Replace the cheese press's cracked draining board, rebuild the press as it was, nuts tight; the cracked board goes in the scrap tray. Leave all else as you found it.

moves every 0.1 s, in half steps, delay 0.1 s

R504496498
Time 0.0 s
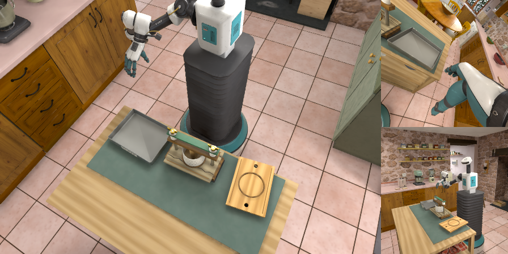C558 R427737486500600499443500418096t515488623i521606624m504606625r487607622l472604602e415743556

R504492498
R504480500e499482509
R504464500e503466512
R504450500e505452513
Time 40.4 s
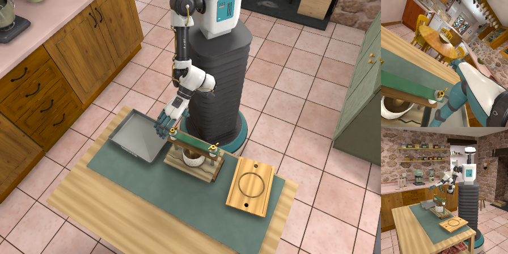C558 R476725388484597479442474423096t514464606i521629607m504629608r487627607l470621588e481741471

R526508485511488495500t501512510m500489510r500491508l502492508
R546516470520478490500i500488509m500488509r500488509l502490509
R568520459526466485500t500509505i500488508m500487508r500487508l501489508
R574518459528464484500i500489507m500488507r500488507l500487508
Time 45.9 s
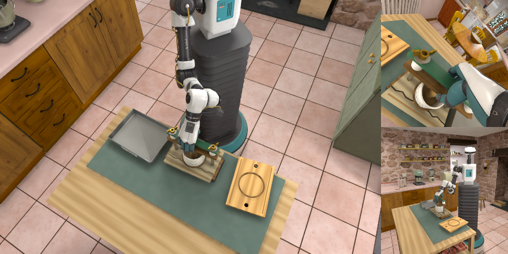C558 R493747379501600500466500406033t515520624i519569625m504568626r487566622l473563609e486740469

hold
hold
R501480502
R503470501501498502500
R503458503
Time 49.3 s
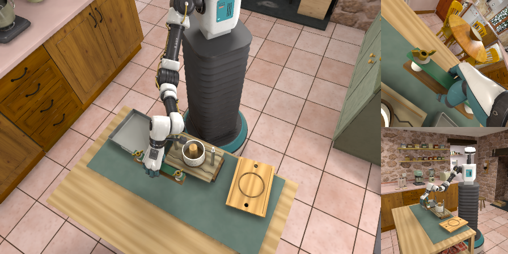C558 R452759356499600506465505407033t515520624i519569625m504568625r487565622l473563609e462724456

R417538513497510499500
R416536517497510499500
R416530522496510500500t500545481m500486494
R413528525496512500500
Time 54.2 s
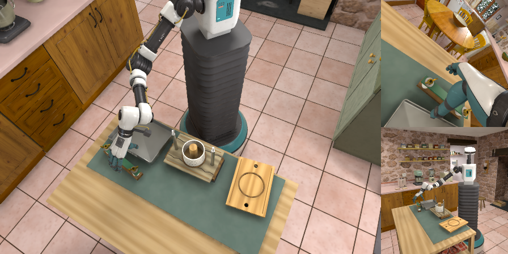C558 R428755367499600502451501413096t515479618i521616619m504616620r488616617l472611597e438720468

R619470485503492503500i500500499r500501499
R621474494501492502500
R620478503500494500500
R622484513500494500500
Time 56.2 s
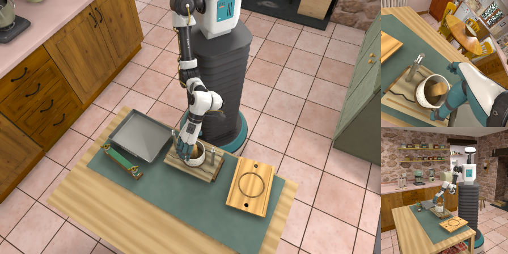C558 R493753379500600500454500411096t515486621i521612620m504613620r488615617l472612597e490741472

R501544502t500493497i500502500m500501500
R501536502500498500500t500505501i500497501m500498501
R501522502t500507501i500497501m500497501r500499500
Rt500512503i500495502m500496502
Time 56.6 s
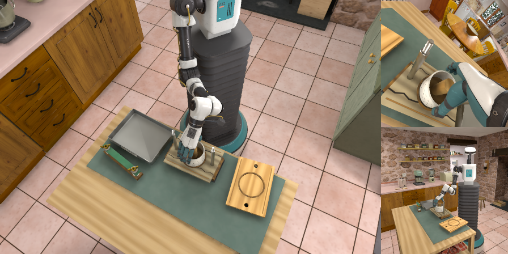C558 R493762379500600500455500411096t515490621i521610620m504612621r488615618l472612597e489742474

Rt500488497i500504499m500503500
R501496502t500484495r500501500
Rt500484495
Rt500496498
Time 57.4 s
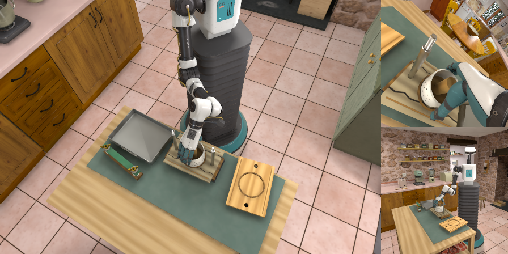C558 R493762379500600500455500411096t515483621i521611621m504610623r488610620l472609599e489742475

Rt500504502i500496503m500495502r500496502l500493504
Ri500495502m500495501r500496501
Rt500505502i500499500m500495501r500496500
Rt501500500m500494500r500495500l500501500
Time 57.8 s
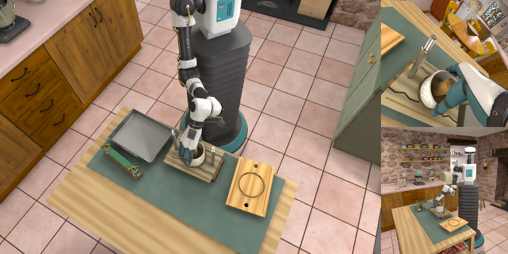C558 R493762379500600500455500411096t515485622i521607624m504604625r488604621l472602603e489742475

Rm500495500r500495500
Rm500495500r500495500l500505497
Rt500508502i500496501m500499500r500498500l500502499
Rt500521505i500489504m500496501l500499501
Rt500533505i500484504m500492501
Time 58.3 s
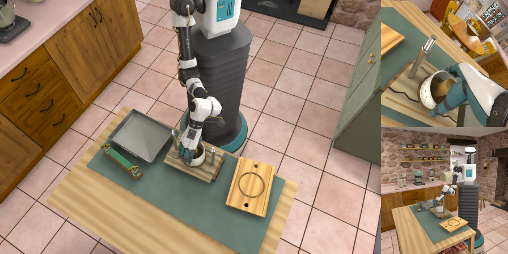C558 R493762379500600500455500411096t515486622i521606624m504601625r488599621l472605602e489742475

Rt500535505i499483504m501490501
R501500502t500537504i499480504m501484500r500496500l500501500
Rr500494501
Rl500499501
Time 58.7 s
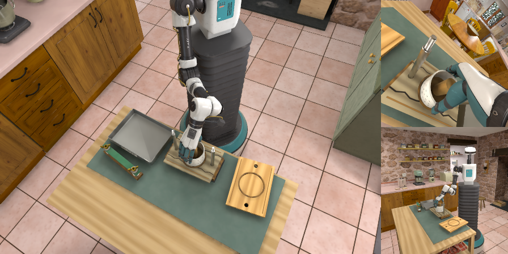C558 R493762379500600500455500411096t515489623i521603625m504601625r487598622l472602604e489742475

Rr500494501l500498501
R501498502
R501488502r500496501l500502499
R501476502
R500466500
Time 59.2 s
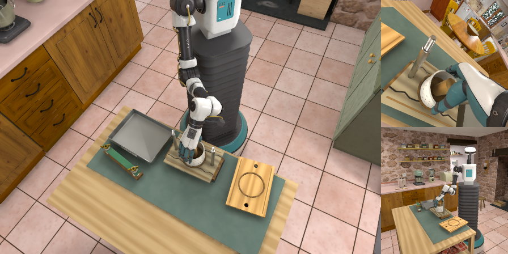C558 R493761379500600500455500411096t515489623i521603625m504601626r487598622l472603603e489742474

R503462501r501496500l500499500
R503472503
R502484504t500536504l500501499
Rr501495501l500504498
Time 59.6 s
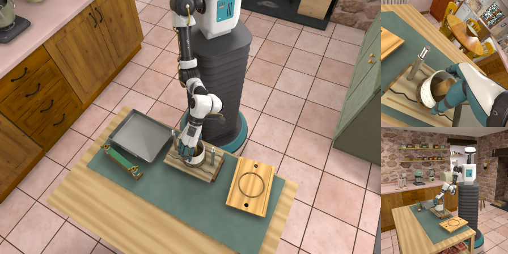C558 R493756379500600500455500411096t515489623i521603625m504601626r487598622l472602603e489741473

hold
hold
Rr501496500l500498501
R500494500
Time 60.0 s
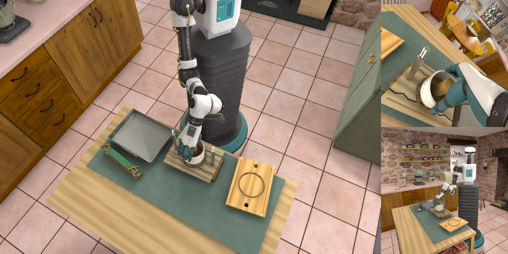C558 R493756379500600500455500411096t515489623i521603625m504601626r488598622l472604602e489741472

R493494483
R480494463t499536504i499482504r501495501l500501499
R470494443
R463496431
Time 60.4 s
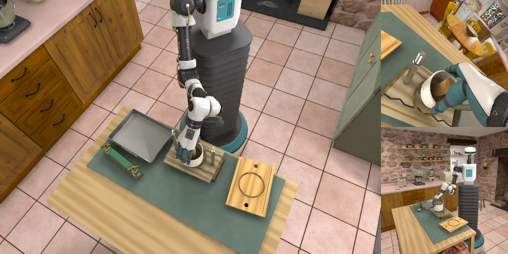C558 R489756371500600500455500411096t515488623i522604625m504601626r488598622l472605601e487738467

R459496422
R455496421498502501500
R446496421
R440498423497502499500
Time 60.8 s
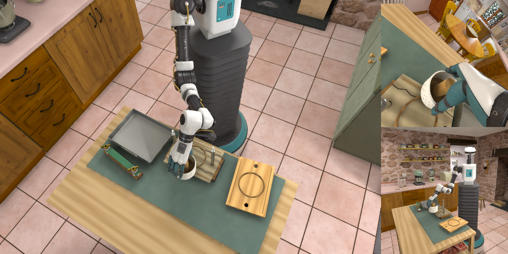C558 R481757357500600500454500411096t515488623i522603625m504601626r488598622l472605601e484729456

R434502430497504499500t500536504i498482503r501496500l500501500
R434508440497504499500
R447526461497504499500
R466542480497504499500i497483503m501486499l500498501
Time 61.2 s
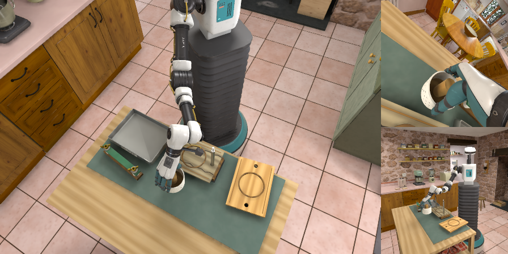C558 R468760344501600500452500412096t515487623i522603625m504600626r488597622l472606601e481719446

R484554493
R496550502
R502540504
R502528506t501538505m501487500r501496501l500501499
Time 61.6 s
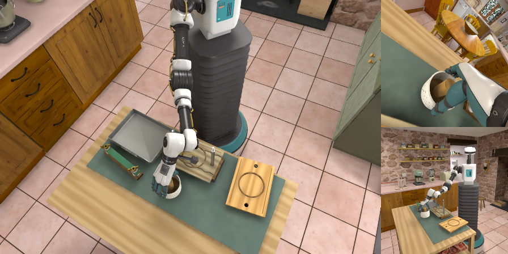C558 R466771343501600499451500413096t515487623i521603625m503600626r488597622l472604602e482718446

R502510504
hold
Rt501538505r501498500l500501500
R502500504
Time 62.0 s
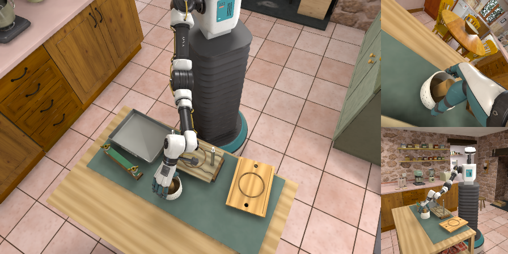C558 R466772343501600499451499413096t515487623i521603625m503600626r488597622l472606601e483718445

hold
Rl500498501
R502500504t500519504i499492502m501493500r501499500l500499500
Rt500499500i500501500m501500500r500500501l500501499
Rt500498499i500502499m500502500r500502500l500504497
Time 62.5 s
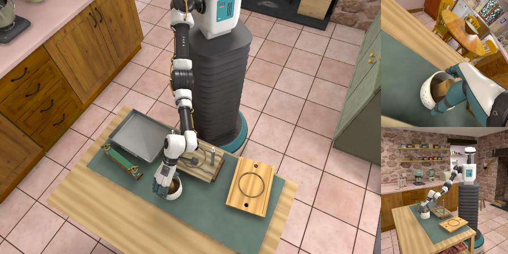C558 R466773343501600498451499413096t515485622i521603625m503600626r488597622l472605602e483717445

Rt500496498i500505498m500505500r500504500l500506496
Rt500493495i500514493m500514495r500517495l500509493
Rt500492494i500512493m500513494r500515495l500505497
Rt500497497i501514491r500511495
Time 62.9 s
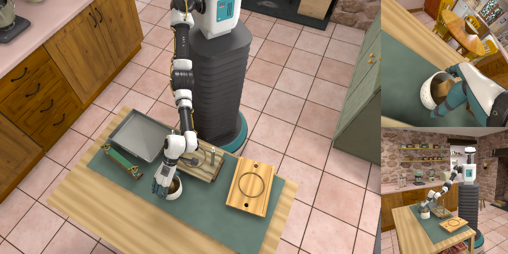C558 R466773343501600499451500413096t515480619i520610622m503610623r488609620l472613596e483718445

Rt501500500i501503497
R502484504t501502501i500499500r500502499
R502470504t499501501
R500452504t501500500m501500500
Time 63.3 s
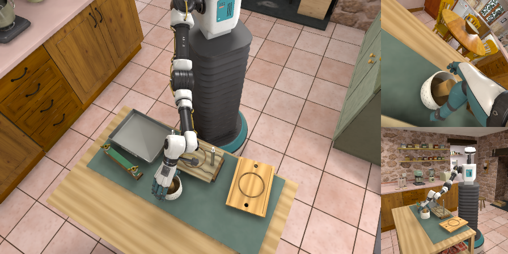C558 R466772343501600499451500413096t516479618i521616618m503615620r488615617l472613596e483718446

R499436503t501500500
R501434502t499500500
R501442502t499500500
R502460504
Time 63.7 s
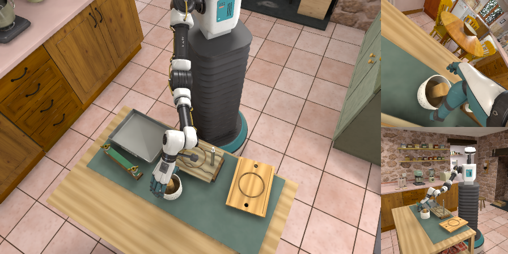C558 R466761343501600499451500413096t515479618i521615618m504615620r488616617l472613596e481718445

hold
hold
hold
hold
Rt500501501i501499502r500498500
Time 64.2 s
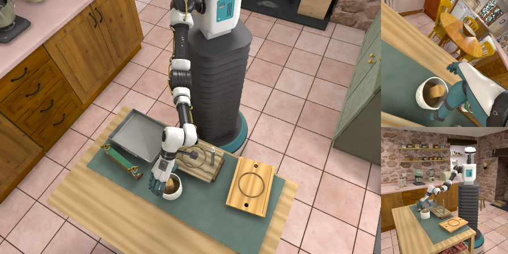C558 R466758343501600499451500413096t515479618i521615618m504615620r488616617l472613596e481717445

Rt500503502i502496503m500498502r500477504l500493505
Rt500507504i502492505m501494504r501441490l503462511
Rt500508504i502492504m502492504r502433465l507433492
Rm502494503r502454449l507438462
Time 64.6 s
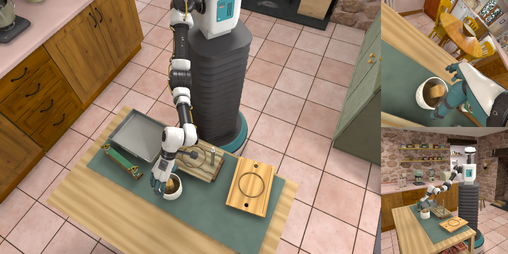C558 R466758343501600499451500413096t515485621i523609623m505610623r488557605l477571606e481717445

Rr501483465l502467457
Rm500499501r501497486l502494475
Rl500502491
Rr500500498l501500496
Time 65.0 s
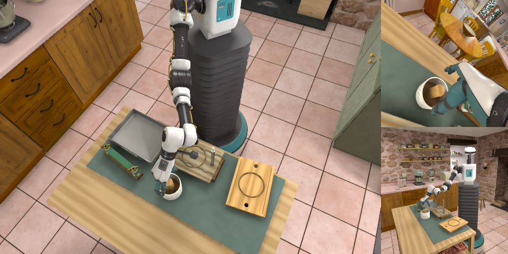C558 R466758343501600499451500413096t515488623i524606624m506607625r490540570l478539562e481717445

R509488501499494503500t500516501i500487501m500489500r500500496l501500496
R523474497502480510500t500518501i500485501m500488500
R537458491502466521500t500515501i500487500m500488500l500500499
R547444489504454531500t500514500i500489500m500488500
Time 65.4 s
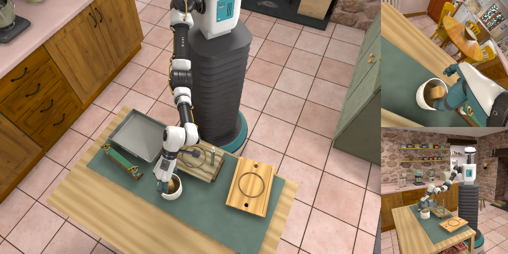C558 R469754342495600500462498408073t515504624i524591625m506595625r490540567l479539559e483716445

R551436488504448535500t500515500i500487500m500488500
R551432488504448535500t500513500i500488500m500488500
R547434487503452533500t500510500i500488500m500488500
R537444491501460530500t500508500i500489500m500488500
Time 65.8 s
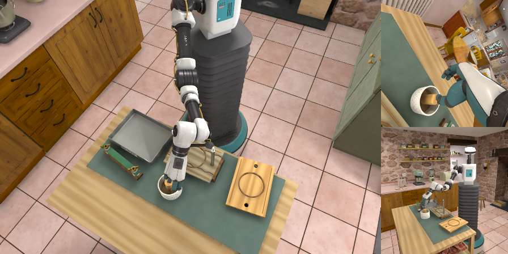C558 R479741338470595496500496400040t515521624i524574625m506577625r490540567l479539560e490713442

R524458496500472522500t500501500i500495500m500489500
R513476501500486511500t500502500i500496500m500495500
Rm500499500
Rt501511498i499493499m500496499r500501498l500500499
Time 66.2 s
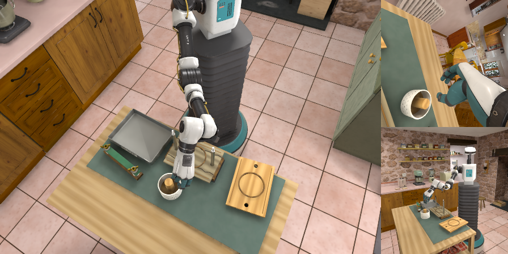C558 R481737337463593493510496401030t515524624i524568625m506570625r490540567l479539559e492712442

Rt500504499i500498499m500497499r500501499l501500500
Rt500499500i500501500m500499500
Rl500500501 B493499504
B479498511
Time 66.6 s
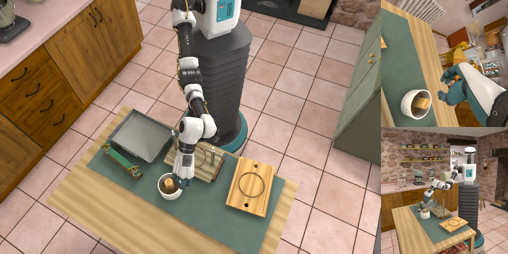C558 R482737337464593493510496401027t515526624i523568625m506568625r490541566l479539559e492712442

B463497519
R493488516498500501500 B452496524
B444495529
B441494530
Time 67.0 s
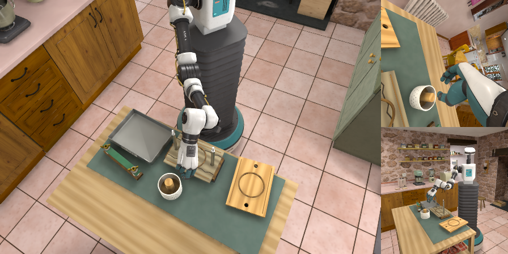C558 R486737352464593490516496401028t515525624i523568625m506568625r490541566l478539560e488713457

B445494528
B454495524
B466497518
B482498510
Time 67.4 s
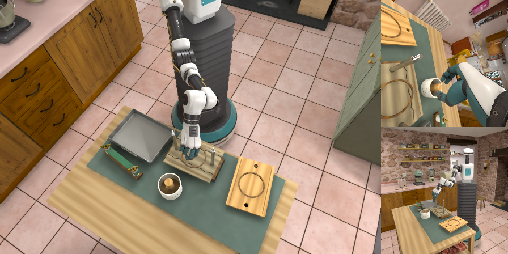C558 R488737369465593487524496403028t515525624i523568625m506568625r490541566l478539560e485711472

hold
hold
hold
hold
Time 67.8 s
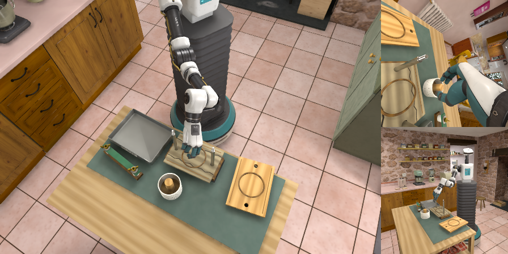C558 R490738367464593488524497403028t515525624i523568625m506568625r490541566l478539560e485711472

hold
hold
hold
hold
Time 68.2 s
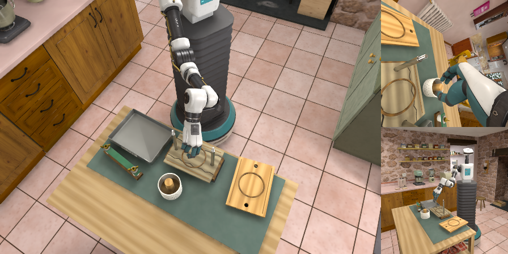C558 R489737368465593488524496403028t515525624i523568625m506568625r490541566l478539560e485712473

hold
hold
hold
R511510521503488512500
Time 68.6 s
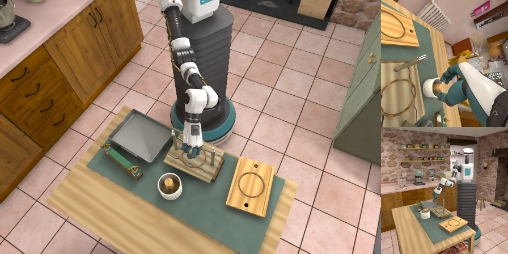C558 R489737368465593488524496403028t515525624i523568625m506568625r490541566l478539560e485712473

R523526540507474527500
R538544560513460542500
R542552571517450551500
R542560580519444557500
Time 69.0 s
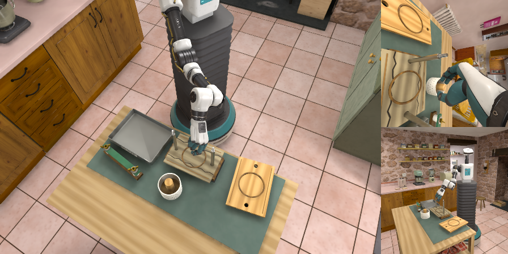C558 R496746379443580482549516414028t515525624i523568625m506568625r490541566l478539560e489720480

R534556577520442554500
R529554575521440556500
R524550568523440555500
R520548565523440555500
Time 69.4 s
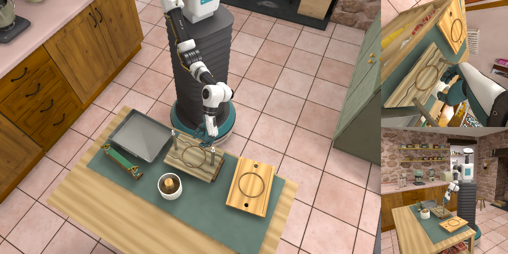C558 R500756391428562468566545439028t515525624i523568625m506568625r490541566l478539560e493730491

R517544558522440554500
R515544552524440553500
R513542547524440553500
R512540540526438552500
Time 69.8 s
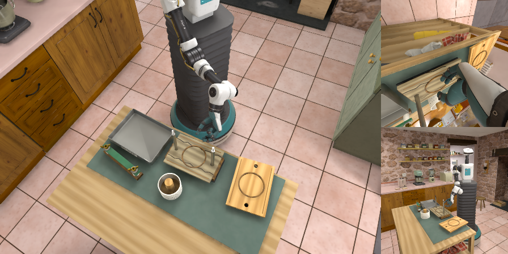C558 R503765401428540443559578480028t515525624i523568625m506568625r490541566l478539560e496735501

R512540534525436550500
R510540529527436550500
R508540525526436548500
R507536517525442544500
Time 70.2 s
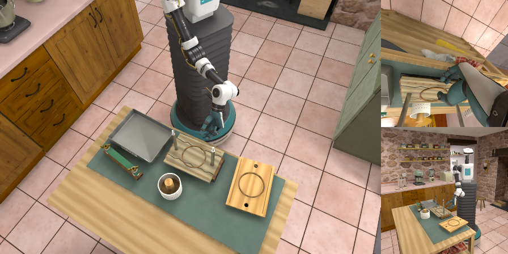C558 R505772405444531423535593512028t515525624i523568625m506568625r490541566l478539560e497739508

R505530511521452535500
R503516507513470521500
hold
R502498504501498502500
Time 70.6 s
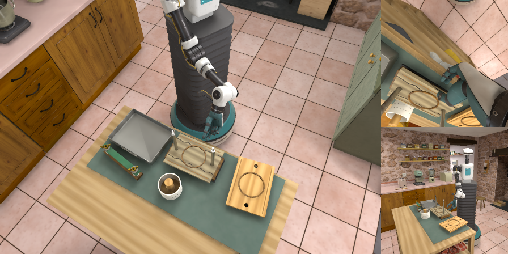C558 R506777406458531415514595528028t515525624i523568625m506568625r490541566l478539560e497740509

R501496502
hold
R496496495
R489500483
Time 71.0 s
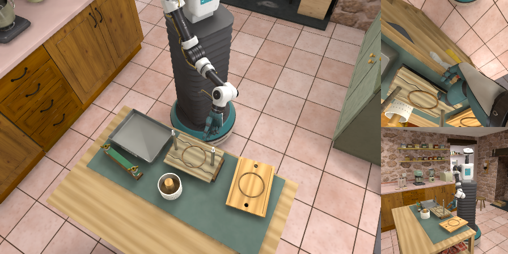C558 R506777406457531415514595528028t515525624i523568625m506568625r490541566l478539560e497739509

R482502473
R481502469500502500500
R484500472
R485496474
